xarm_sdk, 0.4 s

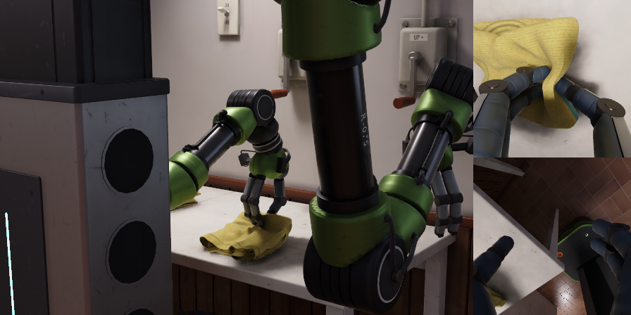R 501 -164 122, 9 0 -100, -61 -79 -6, 89, tips 0 -54 145, 12 53 147, -12 53 147. L 536 211 46, -18 3 -98, 97 -19 -18, 3, tips 0 9 143, 12 -10 145, -12 -12 146. Base. Camera -561 -623 431, 76 62 -18, 63 -77 -1
right.set_servo_cartesian([501.0, -164.0, 122.5, -176.8, -4.0, -38.2])
right.set_gripper_position(602)
right.move_thumb(0.0, -53.8, 145.5)
right.move_index(11.5, 52.5, 146.6)
right.move_middle(-11.5, 52.5, 146.5)
left.set_servo_cartesian([535.5, 211.3, 45.8, -169.7, 0.0, 78.9])
left.set_gripper_position(19)
left.move_thumb(0.0, 9.2, 143.4)
left.move_index(11.5, -9.8, 145.3)
left.move_middle(-11.5, -11.6, 145.5)
base.move(0.0, 0.0, 0.0)

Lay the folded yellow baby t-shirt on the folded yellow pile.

right.set_servo_cartesian([501.0, -163.9, 122.4, -176.8, -4.0, -38.2])
right.set_gripper_position(608)
right.move_thumb(0.0, -54.0, 145.4)
right.move_index(11.5, 52.2, 146.6)
right.move_middle(-11.5, 52.1, 146.5)
left.set_servo_cartesian([525.3, 211.6, 84.2, -174.9, 0.2, 78.9])
left.set_gripper_position(0)
left.move_thumb(0.0, 1.3, 140.1)
left.move_index(11.5, -3.5, 143.0)
left.move_middle(-11.5, -3.8, 142.5)
base.move(0.0, -0.2, 0.0)
